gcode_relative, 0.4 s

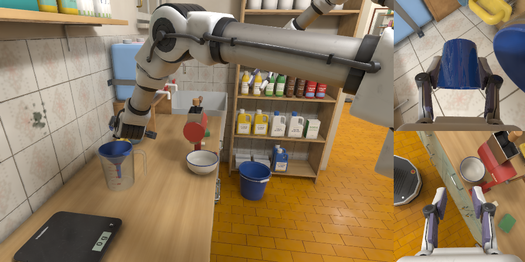R 623 -124 346, -6 69 -72, 93 30 21, 40. L 832 358 219, 93 -16 -33, -19 56 -81, 54. Camera 51 615 537, 72 -57 -40, -61 -79 1

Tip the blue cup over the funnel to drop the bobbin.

T2 G91 G1 X0.7 Y4.2 Z0.5 A-19.1 B1.7 C8.4 S44.2
